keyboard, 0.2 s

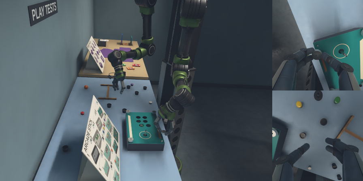R -65 678 1297, 0 100 0, -60 0 80, 42, tips 0 -30 145, 12 29 146, -12 29 146. L 207 692 891, 0 100 0, -95 0 30, 18, tips 0 18 145, 12 -17 146, -12 -18 147. Base. Camera 820, 4 46 89, 100 -8 0

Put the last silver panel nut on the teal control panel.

R> x1 L> a2 f17 s4 x15
